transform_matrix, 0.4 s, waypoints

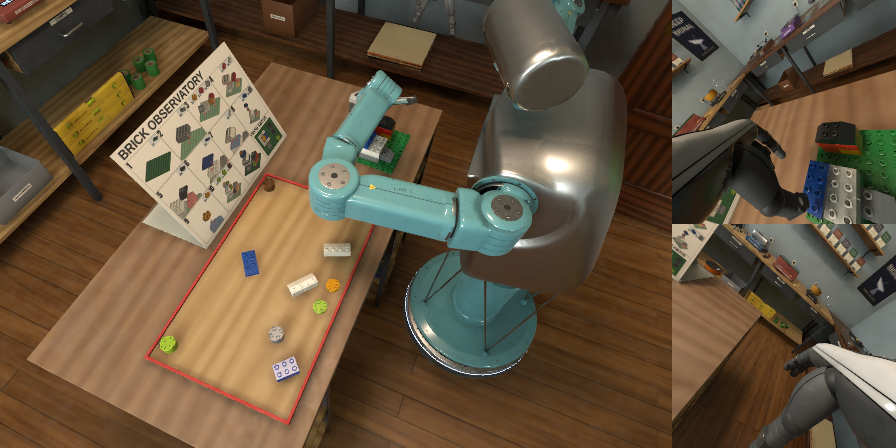R 419 -420 204, 0 0 -100, 98 -20 0, 96, tips 15 -12 123, 21 106 124, 4 106 125. L 497 -61 92, 0 0 -100, -74 67 0, 36, tips 15 -11 124, 15 -81 122, 7 -44 71. Base. Camera 229 743 888, 21 -51 -83, -92 -40 1
right matrix: 0.199 0.980 0.000 0.419 0.980 -0.199 0.003 -0.420 0.003 -0.001 -1.000 0.204; gripper: 0.096; thumb: 0.015 -0.012 0.123; index: 0.021 0.106 0.124; middle: 0.004 0.106 0.125
left matrix: -0.671 -0.741 0.003 0.497 -0.741 0.671 0.003 -0.061 -0.004 0.000 -1.000 0.092; gripper: 0.036; thumb: 0.015 -0.011 0.124; index: 0.015 -0.081 0.122; middle: 0.007 -0.044 0.071
base: 0.000 0.000 0.000

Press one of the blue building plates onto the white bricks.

left matrix: -0.890 -0.456 0.002 0.487 -0.456 0.890 -0.001 -0.061 -0.001 -0.002 -1.000 0.091; gripper: 0.034; thumb: 0.015 -0.012 0.124; middle: 0.006 -0.044 0.065
